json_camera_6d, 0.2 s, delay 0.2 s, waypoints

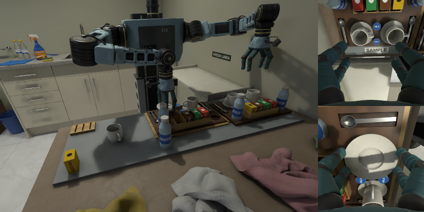R 36 -5 761, 4 89 45, -28 -42 86, 80, tips 19 -48 131, 19 48 131, -19 49 131, -19 -47 131. L 457 -188 762, 4 89 45, -97 15 -21, 79, tips 19 48 131, 19 -47 132, -19 -48 131, -19 48 131. Base. Camera 420, -4 -89 -45
{"right": {"position": [0.036, -0.005, 0.761], "rotation": [-0.960, 0.160, -0.228, -0.275, -0.422, 0.864], "gripper": 0.080, "thumb": [0.019, -0.048, 0.131], "index": [0.019, 0.048, 0.131], "middle": [-0.019, 0.049, 0.131], "ring": [-0.019, -0.047, 0.131]}, "left": {"position": [0.457, -0.188, 0.762], "rotation": [0.254, 0.428, -0.867, -0.966, 0.154, -0.207], "gripper": 0.079, "thumb": [0.019, 0.048, 0.131], "index": [0.019, -0.047, 0.132], "middle": [-0.019, -0.048, 0.131], "ring": [-0.019, 0.048, 0.131]}, "base": [0.000, 0.000, 0.000]}

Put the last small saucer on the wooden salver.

{"right": {"position": [0.048, 0.010, 0.772], "rotation": [-0.955, 0.174, -0.239, -0.292, -0.418, 0.860], "gripper": 0.066, "thumb": [0.019, -0.044, 0.131], "index": [0.019, 0.040, 0.131], "middle": [-0.019, 0.042, 0.131], "ring": [-0.019, -0.039, 0.131]}, "left": {"position": [0.456, -0.188, 0.762], "rotation": [0.255, 0.423, -0.869, -0.966, 0.152, -0.210], "gripper": 0.079, "thumb": [0.019, 0.048, 0.132], "index": [0.019, -0.047, 0.131], "middle": [-0.019, -0.048, 0.131], "ring": [-0.019, 0.048, 0.131]}, "base": [0.000, 0.000, 0.000]}
